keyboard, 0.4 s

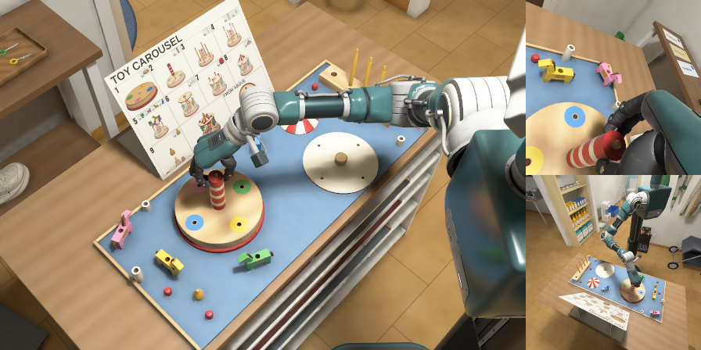R -99 1033 698, 1 100 2, -98 2 -20, 27, tips 15 25 124, 24 67 125, 6 66 125, -10 43 56, -22 41 51. Base. Camera 1193, 1 83 56, 100 -1 0

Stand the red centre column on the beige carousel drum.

> f1 z6 thumb -1 -19 5 index 1 11 3 middle -1 12 3
